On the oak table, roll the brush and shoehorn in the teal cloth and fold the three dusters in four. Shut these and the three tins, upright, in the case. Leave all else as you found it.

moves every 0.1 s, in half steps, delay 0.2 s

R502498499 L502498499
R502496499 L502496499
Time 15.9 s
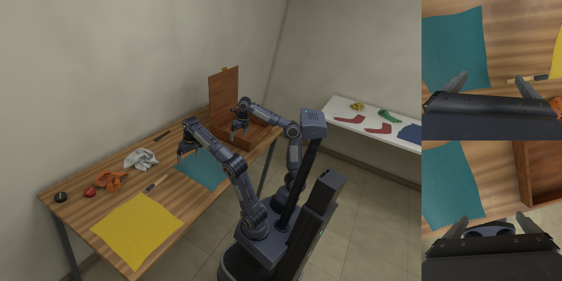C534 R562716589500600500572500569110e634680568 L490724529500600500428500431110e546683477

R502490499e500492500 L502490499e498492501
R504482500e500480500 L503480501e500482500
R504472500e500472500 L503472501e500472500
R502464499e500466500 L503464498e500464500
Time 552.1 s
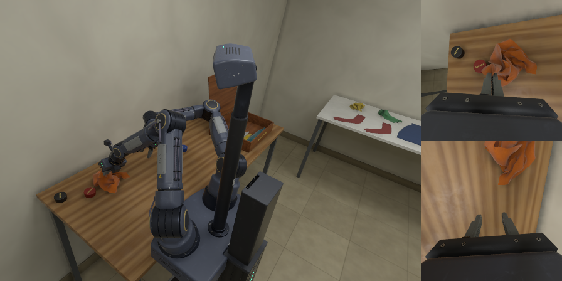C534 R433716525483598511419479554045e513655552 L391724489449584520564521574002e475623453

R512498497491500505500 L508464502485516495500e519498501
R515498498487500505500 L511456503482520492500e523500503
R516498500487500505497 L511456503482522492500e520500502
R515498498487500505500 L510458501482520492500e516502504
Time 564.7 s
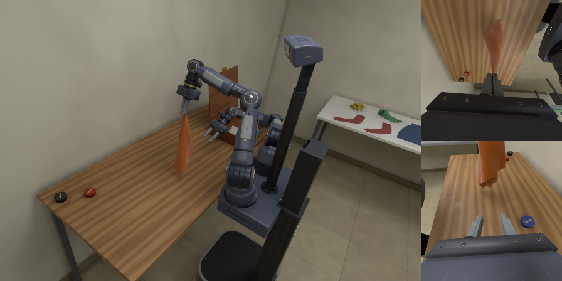C534 R514718579441557443426490566039e624700625 L478656539481594471583500445002e556622520

hold
hold
hold
hold
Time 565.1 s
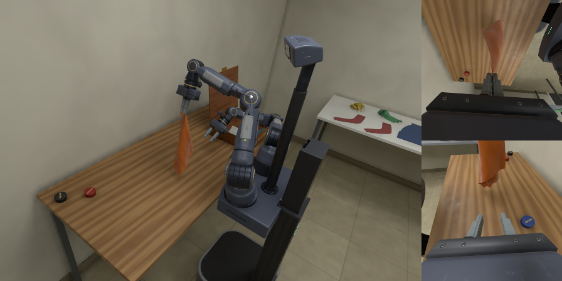C534 R514718579441557443426490566039e624700625 L478656539481594471583500445002e556622520

hold
hold
hold
hold
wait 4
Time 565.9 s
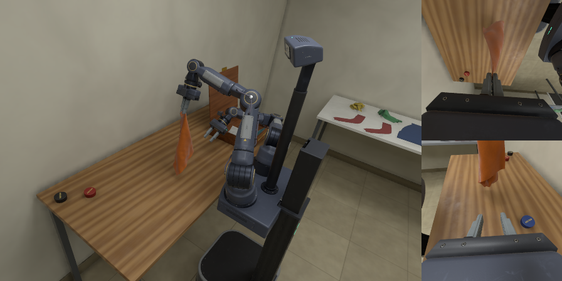C534 R514718579441557443426490566039e624700625 L478656539481594471583500445002e556622520

hold
hold
hold
hold
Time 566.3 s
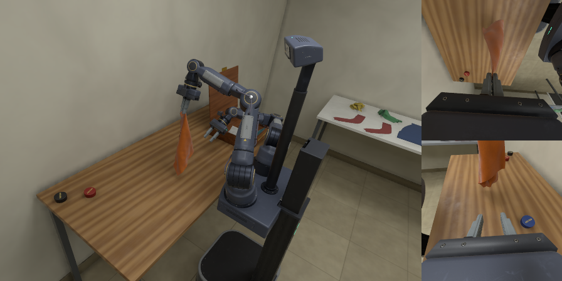C534 R514718579441557443426490566039e624700625 L478656539481594471583500445002e556622520

hold
hold
hold
hold
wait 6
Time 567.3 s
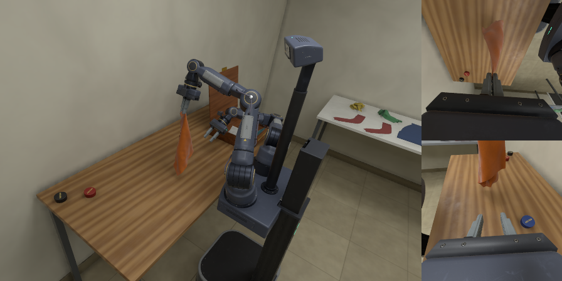C534 R514718579441557443426490566039e624700625 L478656539481594471583500445002e556622520

hold
hold
hold
hold
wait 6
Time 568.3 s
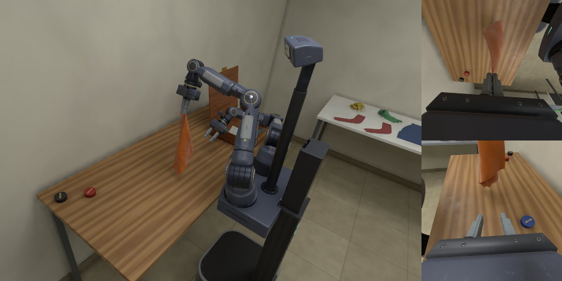C534 R514718579441557443426490566039e624700625 L478656539481594471583500445002e556622520

hold
hold
hold
hold
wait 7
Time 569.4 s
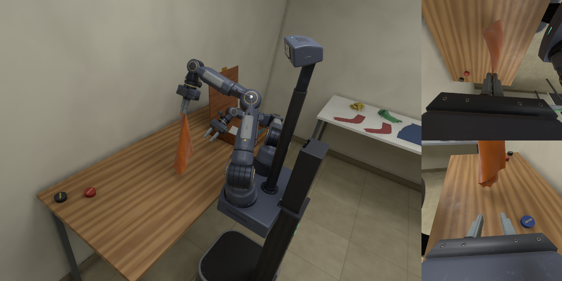C534 R514718579441557443426490566039e624700625 L478656539481594471583500445002e556622520

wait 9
R497496495496494500500 L502498496500510500500
R491494492492486502500 L501498495500518500500
R488492491489484502500 L501500495500522500500e517500497
R488490491489484502497 L500500493500522500500e519506505
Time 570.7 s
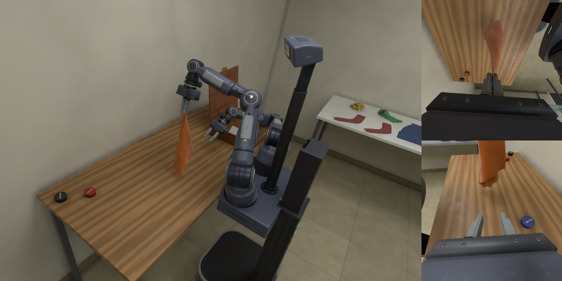C534 R514718579442556441425491565039e624700625 L478656539480594472582500443002e557622519

R491490492489484502497 L503498494500522500500
R490492490489484502500 L503498494500522500500e517504502
R488492491489484502500 L503500494500522500500e516510504
R488492491489484502500 L501500495500522500500
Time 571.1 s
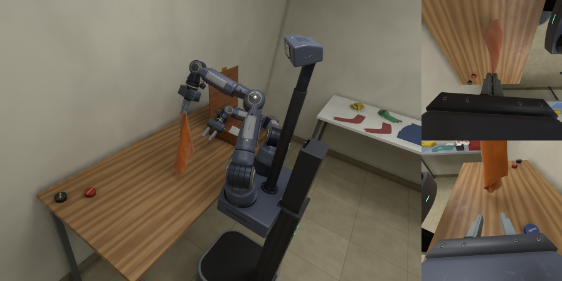C534 R511716578449550430418495556039e617705625 L478656538476594475572500430002e560622519

R489492493489484502500 L501498495500524500500e514496492
R491492492489484502500 L503498494500522500500e514498496
R491490492489484502500 L503498494500522500500
R489492493490486503500 L501498495500522500500e513504499
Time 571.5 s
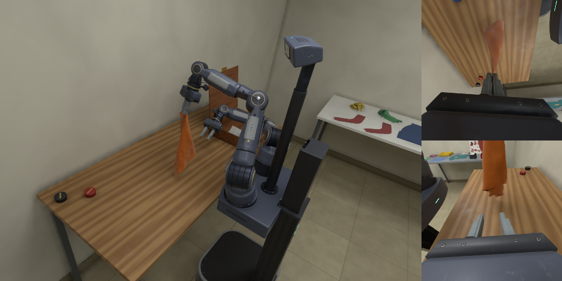C534 R509715577457544421411498546036e610708625 L479656538472594479559500419002e564622518

R489492493490484503500 L501498495500522500500e515510505
R491492492489484502500 L504500495500522500500
R489492488491486501500 L501498495500522500500
R487492482491488501500 L503498494500522500500
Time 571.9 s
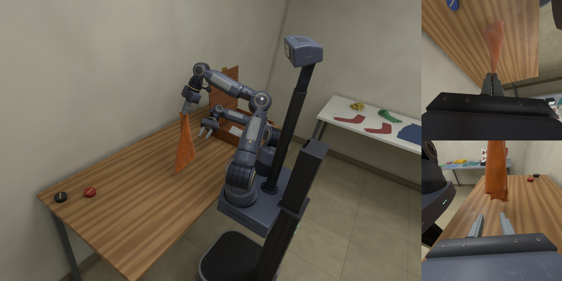C534 R506713576468536412406499534036e600711624 L479656537469594485544500410002e568622517

R484492481492488502500 L503498494502522499500
R484492481491490501500 L501500495500522500500
R484492481491490501500 L501500495501522502500e509492488
R484492481489488502500 L504498495500522500500
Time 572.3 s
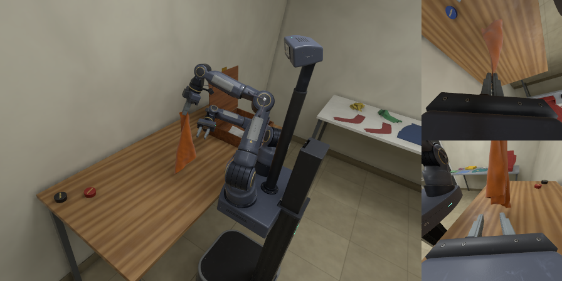C534 R503712573476529407403501525036e593712622 L480656536467594490528500404002e570619513

R485492483490488503500 L503498494500520500500
R485492483492490502500 L501498495500520500500
R484490481492490502500 L501500495500522500500
R485492483491490501500 L503498494500522500500
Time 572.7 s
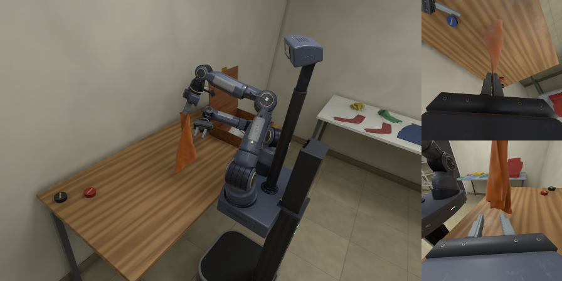C534 R500711570483522404401501517036e585713620 L480656536466594495513500401002e571617509

R485492483491488501500 L503498494500522500500
R485492483492488502500 L503498494500522500500
R484492481490488503500e460508479 L502498496500522500500
R485492483491490501500e463508480 L504500495502520499500
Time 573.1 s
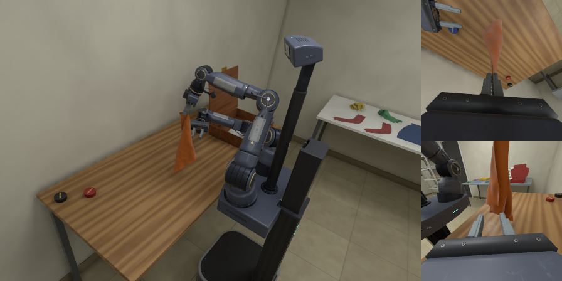C534 R496709567491516402400501509036e577714617 L480656535466594501497500400002e572614505

R491494489496494500500 L502500496502512499500
hold
hold
R501500497500500500500 L502498496
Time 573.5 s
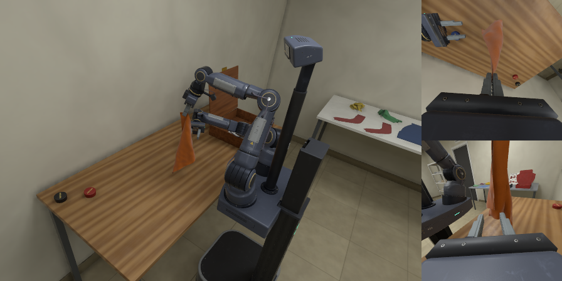C534 R494708564497511401400500503036e573715615 L480656535466594505486501401002e572612501

R501500497
hold
hold
hold
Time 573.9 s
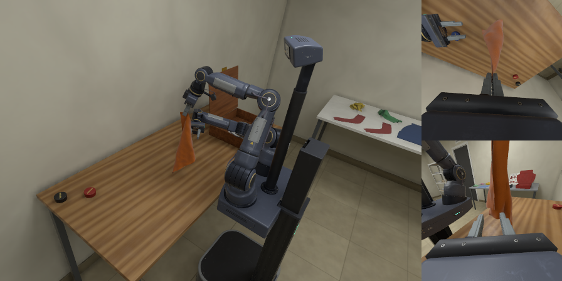C534 R494708564497511401400500503036e572715615 L481656535466594505486500401002e572612501

hold
hold
hold
hold
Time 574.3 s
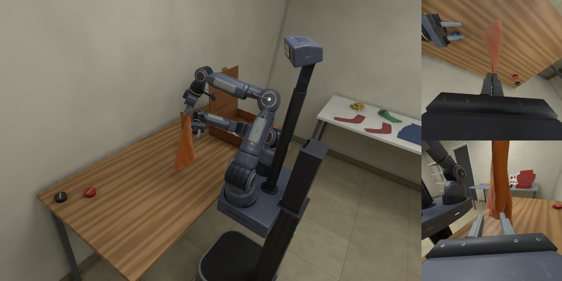C534 R494708564497511401400500503036e572715615 L481656535466594505486500401002e572612501

hold
hold
hold
hold
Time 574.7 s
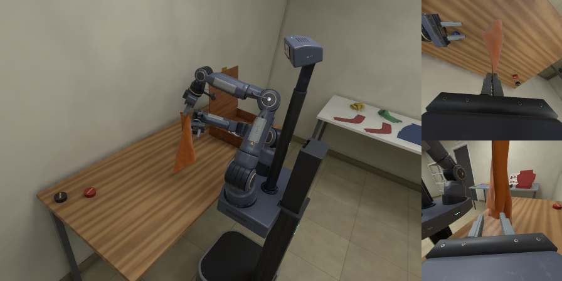C534 R494708564497511401400500503036e572715615 L481656535466594505486500401002e572612501

hold
hold
hold
hold
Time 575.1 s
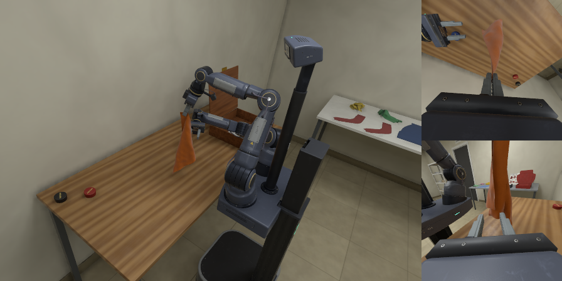C534 R494708564497511401400500503036e572715615 L481656535466594505486500401002e572612501

hold
hold
hold
hold
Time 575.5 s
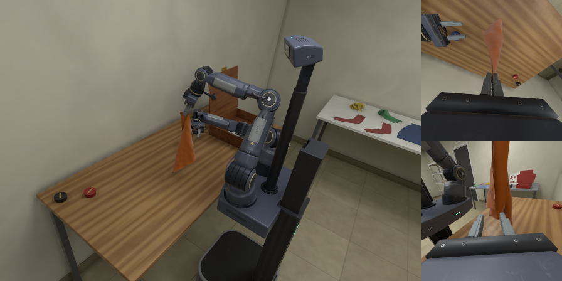C534 R494708564497511401400500503036e572715615 L481656535466594505486500401002e572612501

hold
hold
hold
hold
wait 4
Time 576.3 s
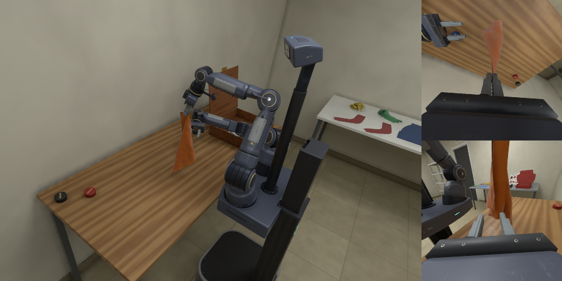C534 R494708564497511401400500503036e572715615 L481656535466594505486500401002e572612501

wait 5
R498500485500496500497
R497502474500494500495
R494504469500492500500
R494504469500492500500
R494504469500492500500
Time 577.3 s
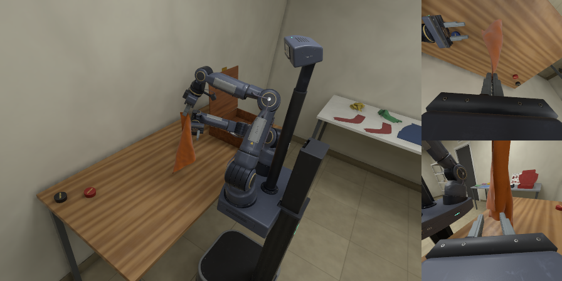C534 R493709561500510401400500500031e571714614 L481656535466594505486500401002e572612501

R494504469500492500496
R495502468500492500500
R496502470500492500500e481484495
R498502473e488484500
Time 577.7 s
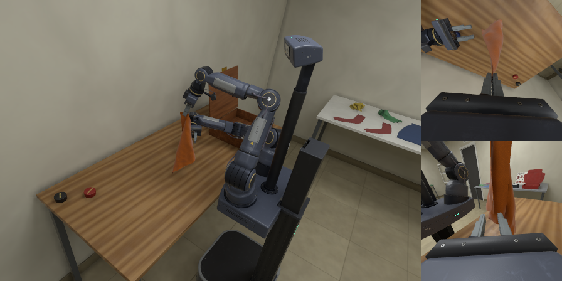C534 R492710555506510401400500494027e566714611 L481656535466594505486500401002e572612501

R500502479
R502502480
R503500482
R505500481
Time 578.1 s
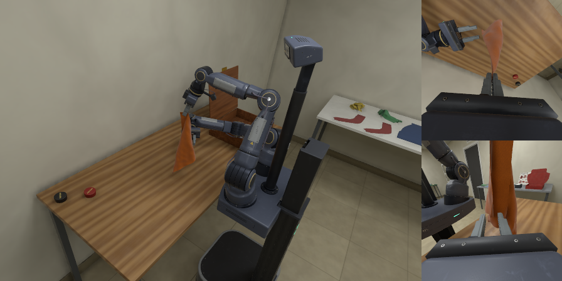C534 R491710550509510401400500491027e563712611 L481656535466594505486500401002e572612501

R503500482
R502500480
R502500480
R502500480
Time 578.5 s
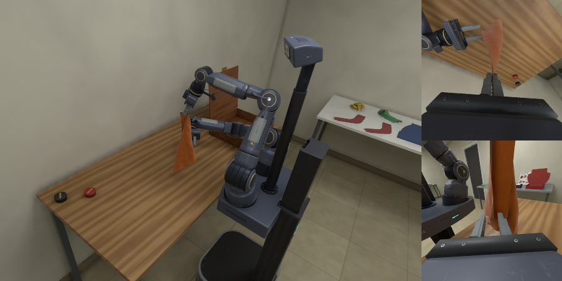C534 R491711546509510401400500491027e564713610 L481656535466594505486500401002e572612501

R502500480
R503502482
R503502482
hold
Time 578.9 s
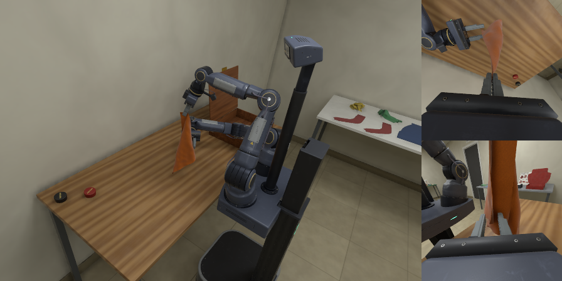C534 R492711542509510401400500491027e564714610 L481656535466594505486500401002e572612501

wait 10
R502500499500500500486
hold
hold
hold
